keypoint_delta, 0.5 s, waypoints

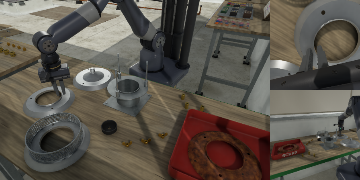R -324 470 618, 0 100 1, -94 0 -35, 14. Base. Camera 507, 0 60 80, 100 0 0

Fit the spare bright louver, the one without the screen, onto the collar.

R501508501486501492512501502 B500500500
